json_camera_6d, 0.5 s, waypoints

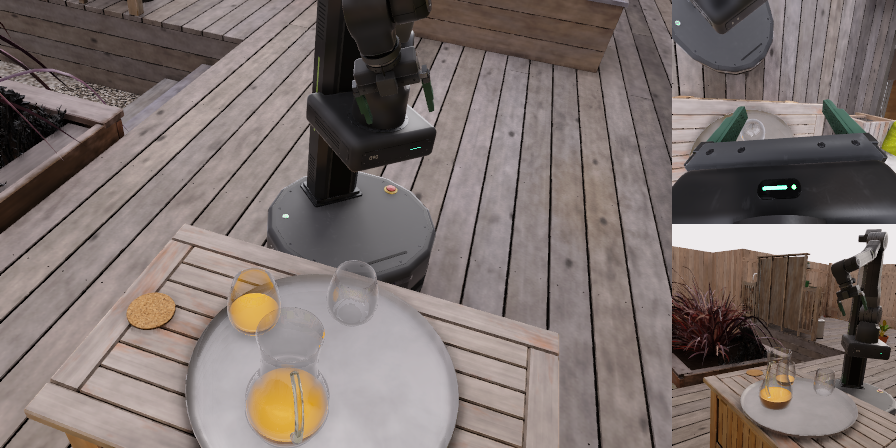R 121 -219 1022, 31 57 76, 95 -14 -29, 110. Camera 1362, 8 -75 -65
{"arm": {"position": [0.121, -0.219, 1.022], "rotation": [0.057, -0.813, 0.579, 0.948, -0.138, -0.287], "gripper": 0.110}}

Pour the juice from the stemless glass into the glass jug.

{"arm": {"position": [0.050, -0.178, 1.034], "rotation": [0.285, -0.872, 0.397, 0.793, -0.018, -0.609], "gripper": 0.110}}
